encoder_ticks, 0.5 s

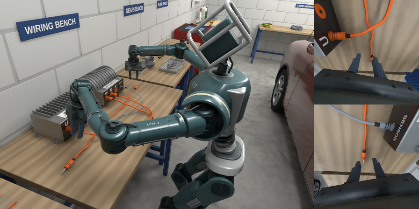R joints 101 38 -106 65 -93 86 -86, 601 -347 100, 10 -24 -97, 93 37 0, 34. L joints 84 43 -77 82 70 -105 111, 548 311 100, 6 25 -97, -97 25 0, 34. Torso joints 380. Base. Camera 3 875 685, 28 -82 -50, -93 -35 6
3202,2485,838,2789,990,3030,1072,34,3008,2538,1178,2984,2849,856,3312,34,380,0,0,2048

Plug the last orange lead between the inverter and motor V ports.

3167,2487,829,2731,993,3034,1195,34,2963,2633,1189,2969,2843,872,3408,34,379,0,0,2048
